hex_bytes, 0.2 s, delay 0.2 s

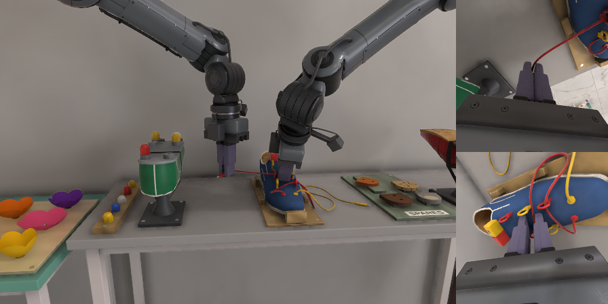R 131 227 697, -3 84 55, -16 54 -83, 13. L -7 212 682, 0 100 1, 79 1 -61, 5. Base. Camera 311, 0 24 97, 100 2 0

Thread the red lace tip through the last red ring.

800800800800800800DD27657D55F781380469EFFF800800800
